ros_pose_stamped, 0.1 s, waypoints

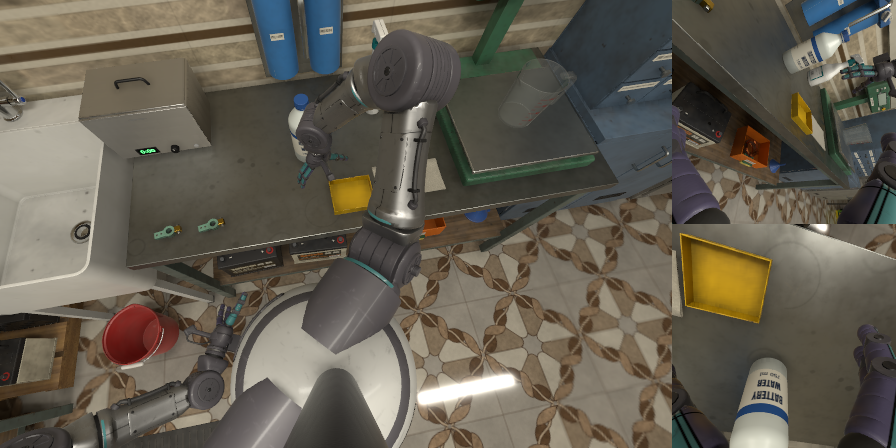R 250 -324 179, 2 -1 -100, 42 91 0, 83, tips 0 -70 82, 8 50 96, -8 50 96. L 235 10 137, 42 -87 -24, -39 -42 82, 83, tips 0 65 86, 8 -64 88, -8 -64 88. Camera 12 -46 789, 21 -30 -93, -82 -57 0
right_pose: {position: {x: 0.2503, y: -0.3242, z: 0.1787}, orientation: {x: 0.217, y: 0.976, z: -0.005, w: 0.013}}
right_gripper: {position: 0.0832}
right_thumb: {thumb_x: 0.0000, thumb_y: -0.0699, thumb_z: 0.0818}
right_index: {index_x: 0.0076, index_y: 0.0501, index_z: 0.0957}
right_middle: {middle_x: -0.0076, middle_y: 0.0501, middle_z: 0.0957}
left_pose: {position: {x: 0.2348, y: 0.0099, z: 0.1369}, orientation: {x: 0.788, y: -0.045, z: 0.297, w: 0.538}}
left_gripper: {position: 0.0832}
left_thumb: {thumb_x: 0.0000, thumb_y: 0.0649, thumb_z: 0.0859}
left_index: {index_x: 0.0076, index_y: -0.0640, index_z: 0.0876}
left_middle: {middle_x: -0.0076, middle_y: -0.0640, middle_z: 0.0876}

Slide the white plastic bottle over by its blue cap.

right_pose: {position: {x: 0.2780, y: -0.3480, z: 0.1974}, orientation: {x: 0.309, y: 0.951, z: -0.009, w: 0.021}}
right_thumb: {thumb_x: 0.0000, thumb_y: -0.0728, thumb_z: 0.0782}
right_index: {index_x: 0.0076, index_y: 0.0401, index_z: 0.0967}
right_middle: {middle_x: -0.0076, middle_y: 0.0401, middle_z: 0.0967}
left_pose: {position: {x: 0.2406, y: -0.0228, z: 0.1394}, orientation: {x: 0.790, y: 0.111, z: 0.185, w: 0.574}}
left_thumb: {thumb_x: 0.0000, thumb_y: 0.0470, thumb_z: 0.0959}
left_index: {index_x: 0.0076, index_y: -0.0500, index_z: 0.0956}
left_middle: {middle_x: -0.0076, middle_y: -0.0500, middle_z: 0.0956}
